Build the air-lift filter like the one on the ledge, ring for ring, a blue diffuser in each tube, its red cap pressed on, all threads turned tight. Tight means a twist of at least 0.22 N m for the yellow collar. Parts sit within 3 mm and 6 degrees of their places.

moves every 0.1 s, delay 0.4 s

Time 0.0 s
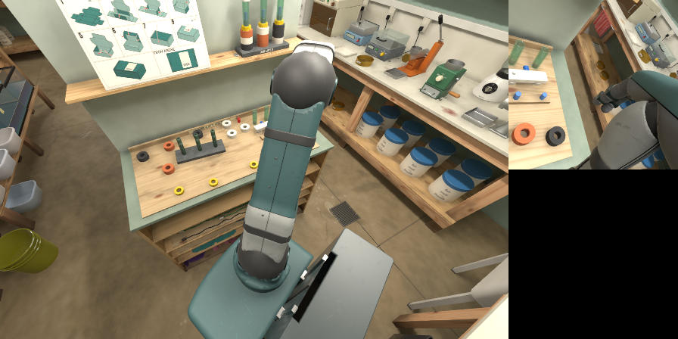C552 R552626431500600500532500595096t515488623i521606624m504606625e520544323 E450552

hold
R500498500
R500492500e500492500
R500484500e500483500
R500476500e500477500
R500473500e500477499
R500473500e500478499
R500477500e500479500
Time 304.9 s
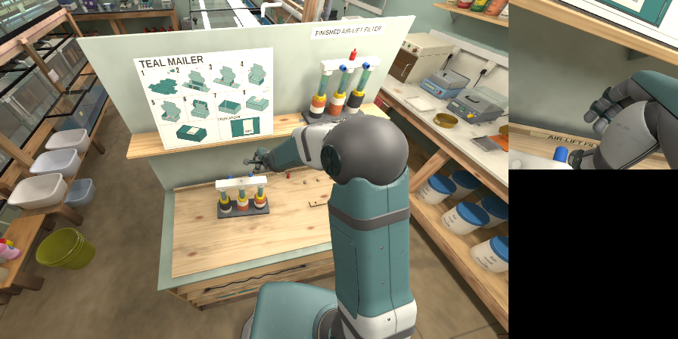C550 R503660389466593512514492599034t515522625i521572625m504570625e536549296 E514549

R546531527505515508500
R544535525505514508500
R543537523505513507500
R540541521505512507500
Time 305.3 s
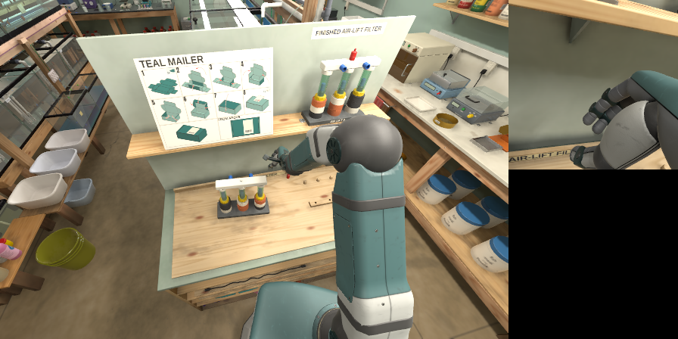C550 R522667401458587527539490592029t515525624i521569625m504568625e542555305 E514549

R537544520505511506500
R532548518504509506500
R528551515504508505500
R523553511503506504500
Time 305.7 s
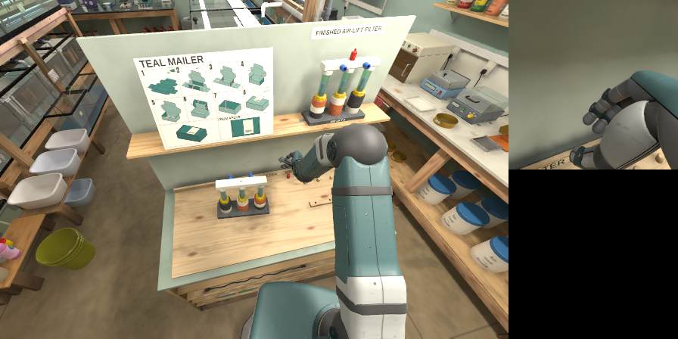C550 R541683413455579542559490580029t515525625i521569625m504568625e550572320 E514549

R517553508503504503500
R511545505502503501500
R506534502
R502518501
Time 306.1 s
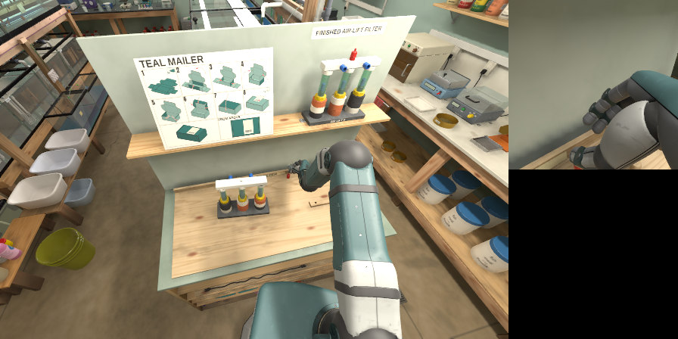C550 R552704420455573551569491572029t515525625i521569625m504568625e555592330 E514549

R501507500500500500500
hold
hold
R495502507500499500500
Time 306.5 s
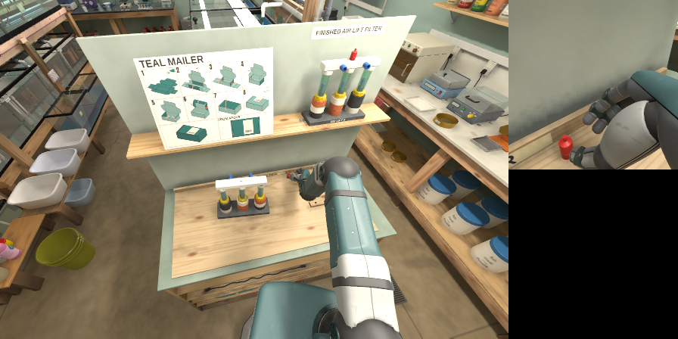C550 R555718422455572554570491570029t515525625i521569625m504568625e557606333 E514549

R490505515500498500500
R487510518500498500500
R489513516500498500500
R494514510
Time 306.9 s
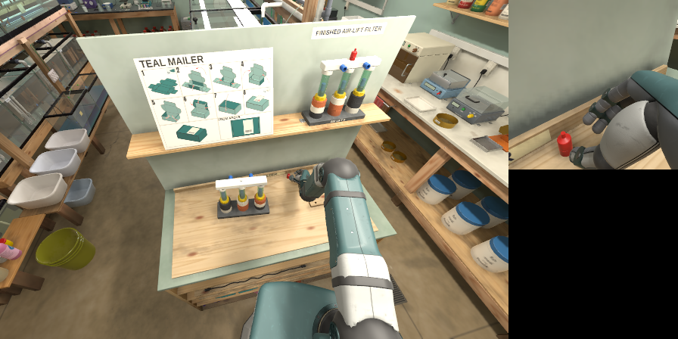C550 R555719422455572554570491570029t515525625i521569625m504568625e557607333 E514549

R498513504
R500508500
hold
hold
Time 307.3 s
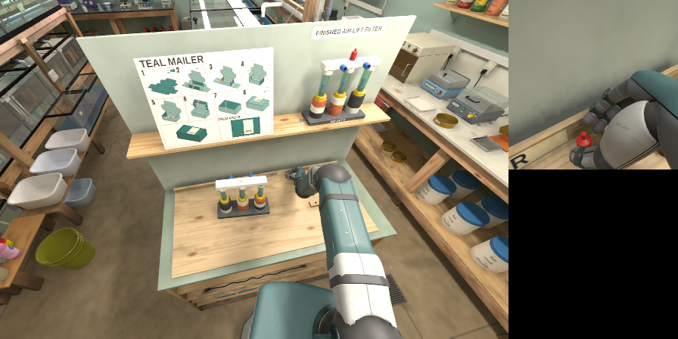C550 R550724429454572552568491573029t515525625i521569625m504568625e554615334 E514549

Rt500505500i500495500m500495500
hold
Rt500505500i500495500m500495500
Rt500505500i500494500m500495500
Rt500505500i500495500m500495500
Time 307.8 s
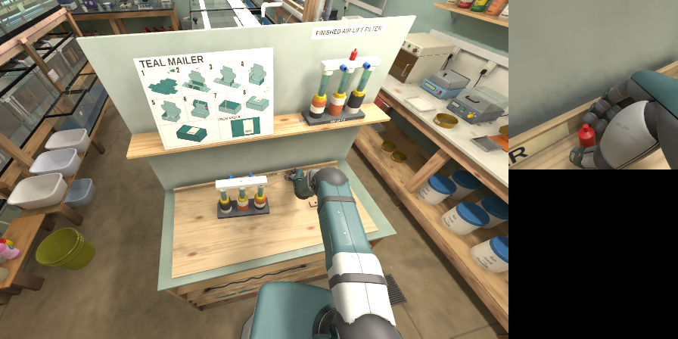C550 R550726429454572552568491573029t515525625i521569625m504568625e554618334 E514549

Rt500505500i500494500m500495500
Rt500500499i500499500m500495500
Rt500505498i500496498m500499499
Rt501510497i499494498m500499499
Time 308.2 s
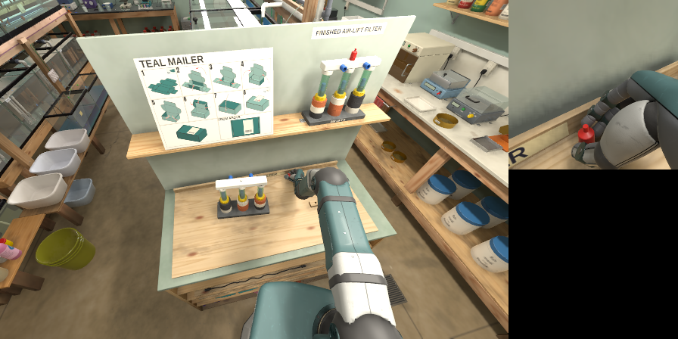C550 R550726429454572552568491573018t515530625i521563626m504563625e554617334 E514549

Rt501515496i499492497m500498498
R500498500
R499487499m500496498
R497474497
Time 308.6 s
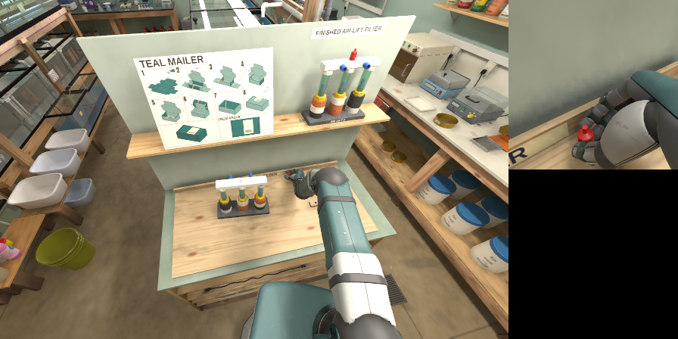C550 R550726429454572552568491573015t515530625i521560626m504559626e554617334 E514549

R490462493500498500500t501512497
R483456487500497500500
R478455483500496500500
R475457480500496500500
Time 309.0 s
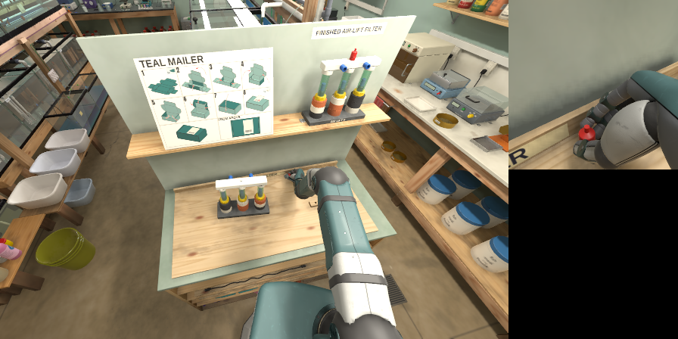C550 R550724429454572552568491573012t515533624i521560625m504560625e554615334 E514549

R471459478500495500500
R469461477499495500500
R468463476499494500500
R467464475500494500500
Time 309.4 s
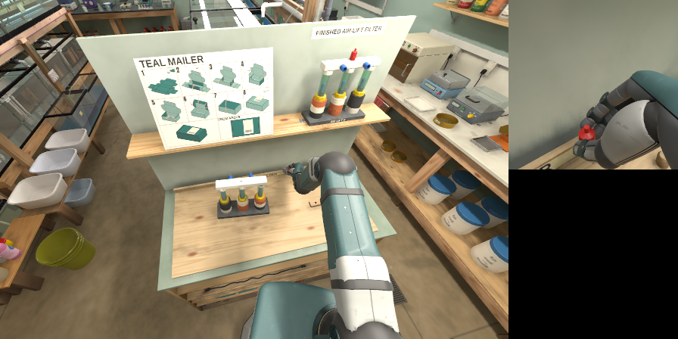C550 R544707424452571551566491575012t515533625i521560625m504560625e552597331 E514549

R465466474500494500500
R464467473500493501500
R463468472500493500500
R463469472500493500500
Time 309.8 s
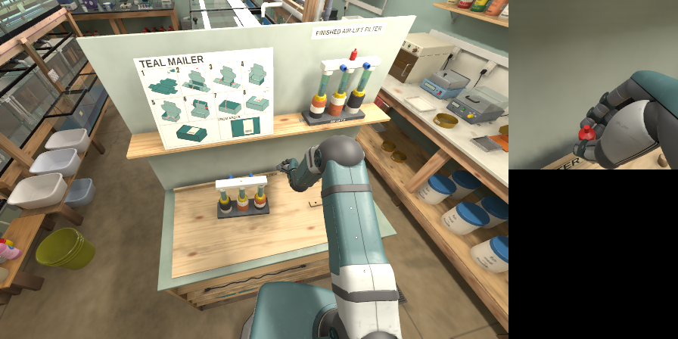C550 R532690414449572547560491579012t515533625i521560625m504560625e546580324 E514549

R463471472499492500500
R462472471499492500500
R461474471500492500500
R460477470500491501500
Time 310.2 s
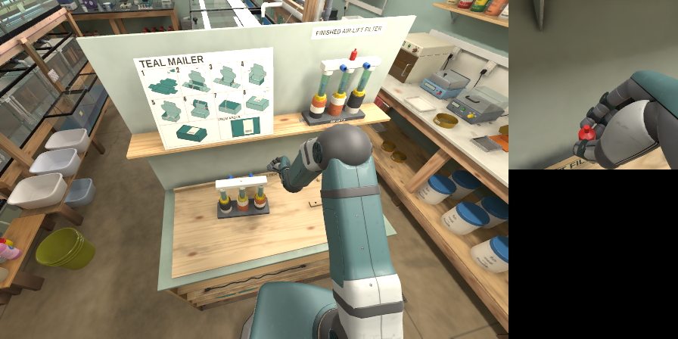C550 R519677403445572543553491584012t515533625i521560625m504560625e541566315 E514549

R460483470500491501500
R463489471500491500500
R471500478500493500500
R481509486499496500500
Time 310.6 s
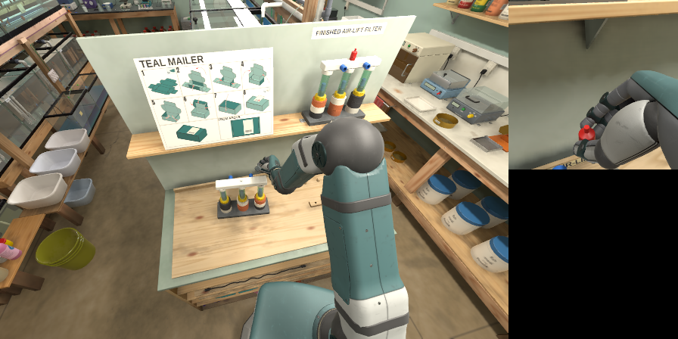C550 R504665391440572536543491590012t515533625i521560625m504560625e536555304 E514549

R490510493499498500500
R496505498500499500500
hold
hold
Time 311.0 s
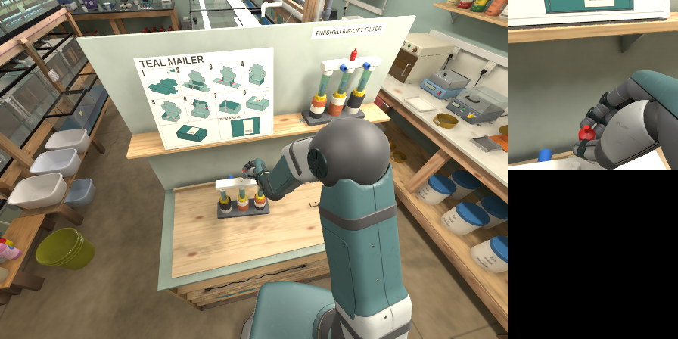C550 R489661379436572529532491594012t515533625i521560625m504560625e531551297 E514549

R500500499
R500502499
R500504499
R500505500
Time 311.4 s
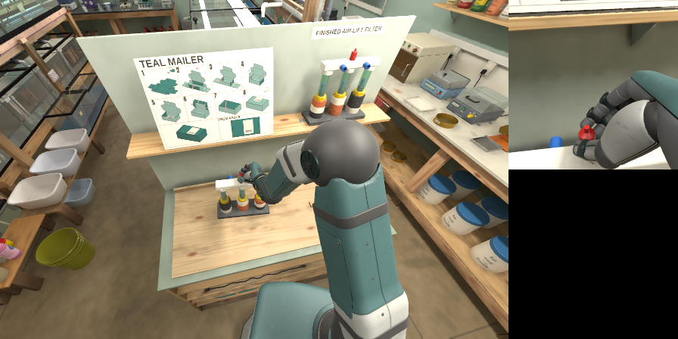C550 R487663378436572528531491595012t515533625i521560625m504560625e530552298 E514549

R500506500
R500507500
hold
hold
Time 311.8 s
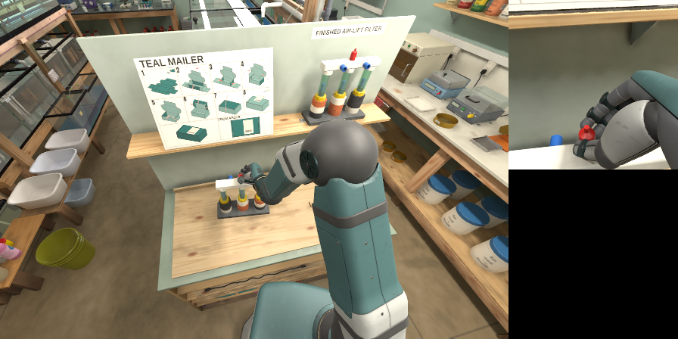C550 R487664377436572528531491595012t515533625i521560625m504560625e530552298 E514549

hold
R500503500t501515495i500491497
R500506500t502524491i499485495m501493497
R500509500t503528488i499482493m501491496
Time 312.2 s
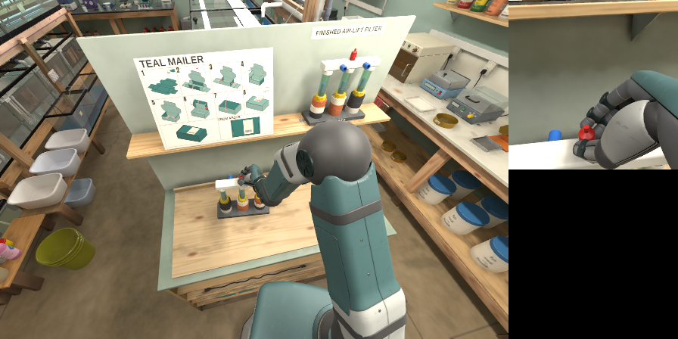C550 R487666377436572527531491595012t515533625i521560625m504560625e529554300 E514549

R500512500i499481492
R500514500
R499515500
R499515500
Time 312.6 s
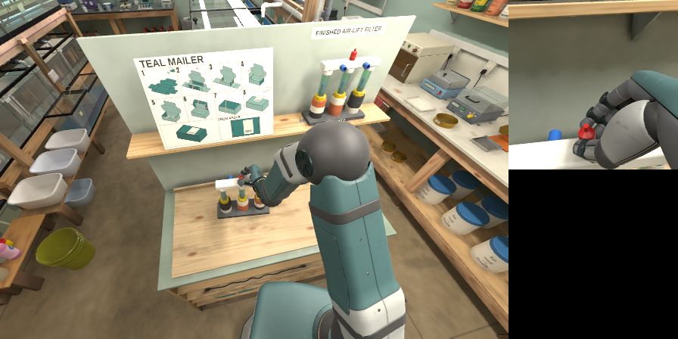C550 R487666378436571528531491595012t516533624i521560625m504560625e529554301 E514549

R499515501
R499515501
hold
hold
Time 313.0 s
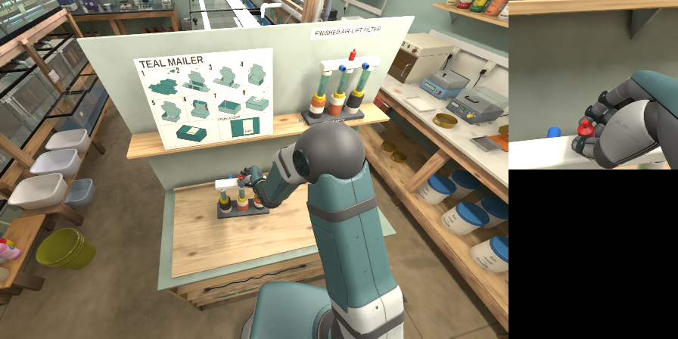C550 R487668378435571529531490595010t519535624i524561626m505559624e528556303 E514549

R499508501t498522492i496483494m499493498
R499502501t498519493i497485494m499494498
R499499501t498517494i497486495m500494498
R499498500t499516495i499487496m500495499
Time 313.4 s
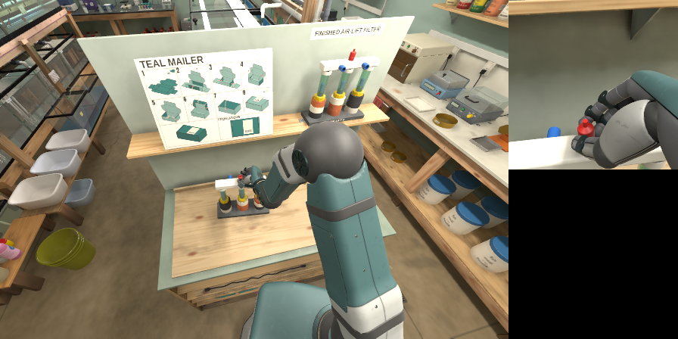C550 R487668378435570529531489595010t520535623i524561626m505559624e528556303 E514549

R500496500t500515495i499488496
R500495500t500514495i499489496
R500496500t501514495
Ri499490497
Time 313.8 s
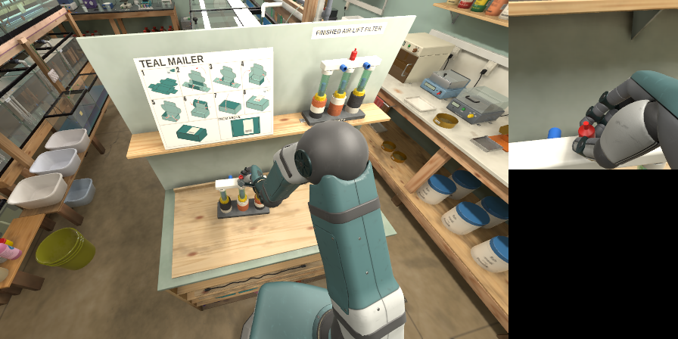C550 R487667377436572528531491595011t517534624i522561626m504560625e529554300 E514549

Rt501514496m501496498
Ri499491497
hold
R501501500t501513496
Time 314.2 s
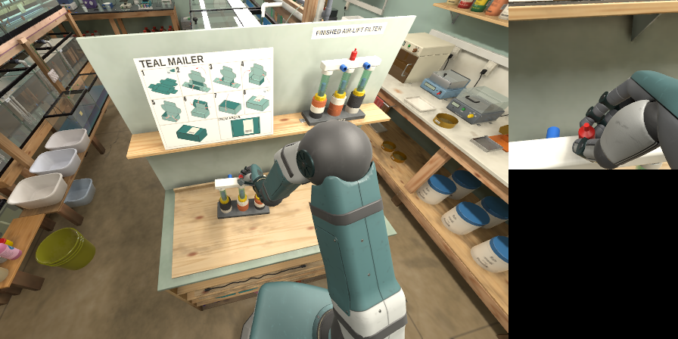C550 R487666377436572527531491595011t517534624i522560625m503559625e529554300 E514549

R501502500
R501503500
R501504500t502514495
hold
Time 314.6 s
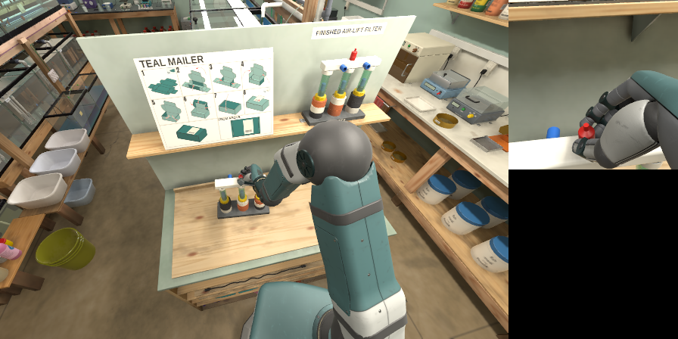C550 R487666377436572527531491595012t517534624i522561626m504560625e529554300 E514549

R500502500
hold
hold
Rt501510497i499493498m500497499
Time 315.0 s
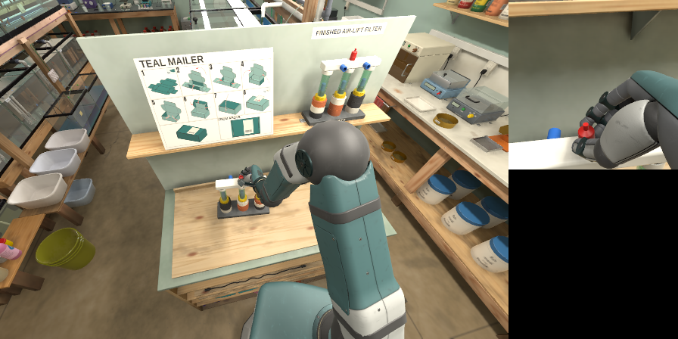C550 R487667377436572528531491595011t518534624i522561626m504560625e529554301 E514549

Rt500503499i500498499m500499499
Rt500499500i500501500m500501500
Rt500497500i500503500m500503500
Rt500495500i500505500m500505500
Rt498485500i500514499m500515500
Rt498487500i500511499
Rt498491500i499507500m500509501
hold
Rt499500500
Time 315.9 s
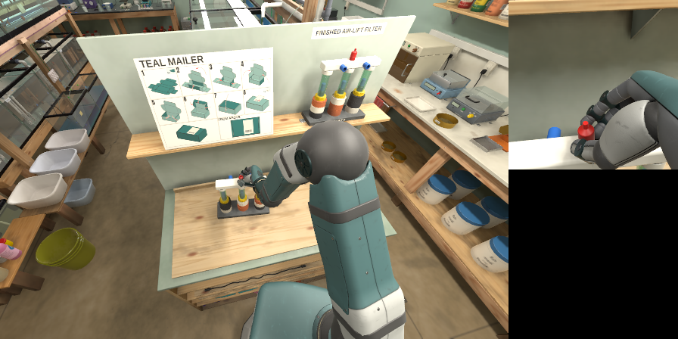C550 R487667377436572528531491595017t518531624i522564626m504562625e529555301 E514549

hold
hold
R501498499
R504491496499500499500
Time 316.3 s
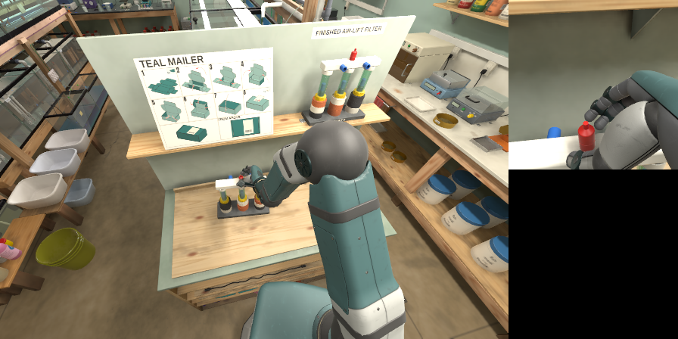C550 R487667377436572528531491595041t515519624i521574626m504575626e529555301 E514549

R509486491498499497500
R519488482497499493500
R528495474495498489500
R532504470493497487500
R531510470493497487500
R529513472493497489500
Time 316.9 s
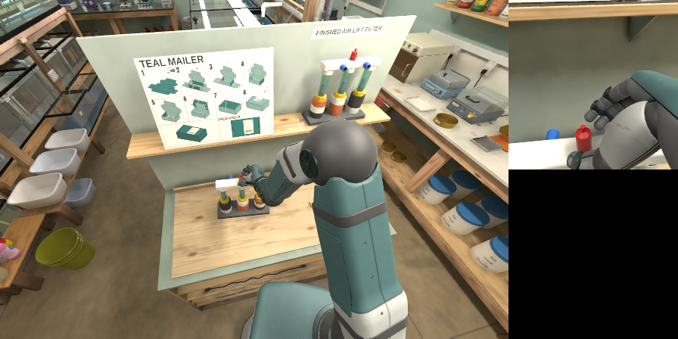C550 R489664376437573526530492595040t515519624i521574626m504575626e531552297 E514549

R527514475493497490500
R522512480494498492500
R516509485496498494500
R509506492
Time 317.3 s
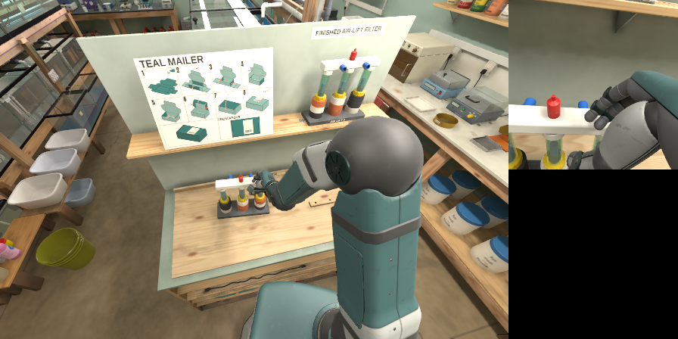C550 R503666362451586517525495597040t515519624i521574626m504575626e537544289 E514549

R504502498499500499500
hold
hold
R500500500
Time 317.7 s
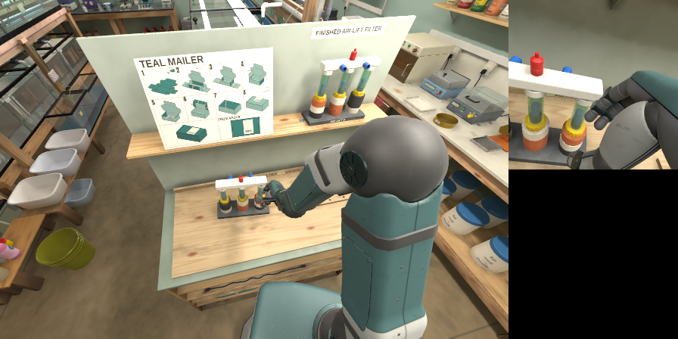C550 R511671355459591510522499598040t515519624i521574626m504575626e539543288 E514549

hold
hold
hold
hold
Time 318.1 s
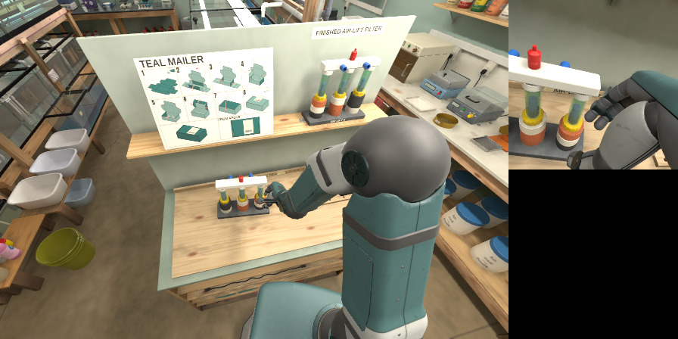C550 R512671354460591509522500598040t515519624i521574626m504575626e539543288 E514549

hold
hold
hold
hold
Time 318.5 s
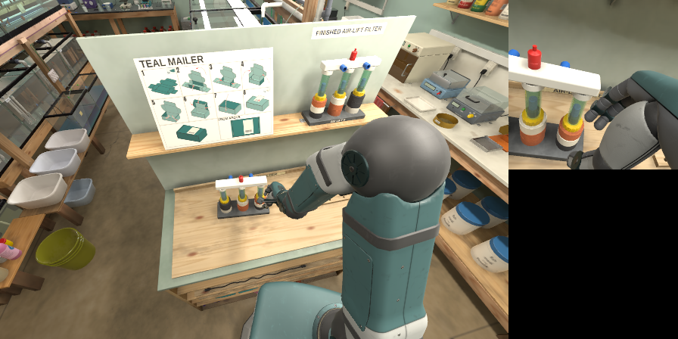C550 R512671354460591509522500598040t515519624i521574626m504575626e539543288 E514549

hold
hold
hold
hold
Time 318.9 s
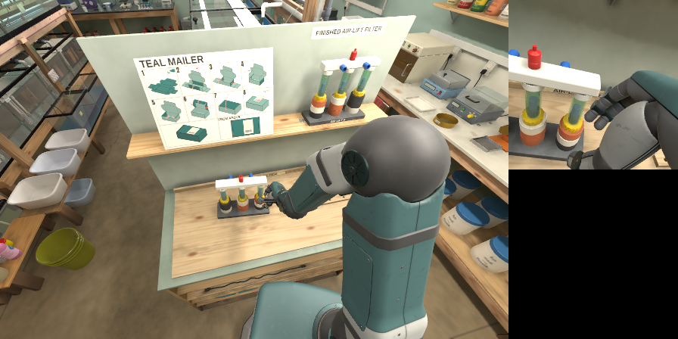C550 R512671354460591509522500598040t515519624i521574626m504575626e539543288 E514549

done
